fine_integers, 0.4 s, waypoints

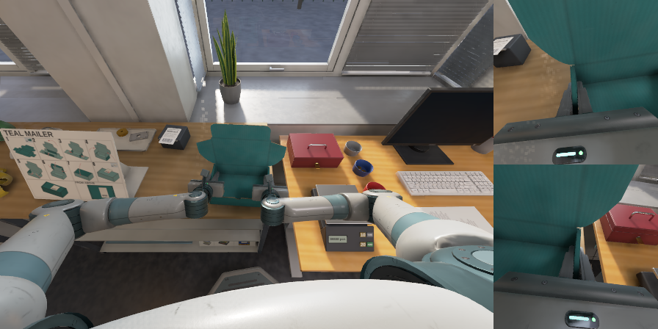R 536 -168 29, 81 -19 -56, -23 -97 -1, 10. L 593 65 30, 81 -18 -56, -22 -98 -1, 9. Base. Head -9 52. Camera 126 -11 682, 61 -9 -79, -15 -99 0
53587,-16840,2907,26668,-3098,14240,962,59277,6460,2968,26709,-3030,14235,912,0,0,0,-1499,9068

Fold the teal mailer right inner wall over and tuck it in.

53584,-16803,2989,26679,-3097,14220,2165,59320,6341,3181,26735,-3070,14140,2461,10,4,-1,-1494,9060
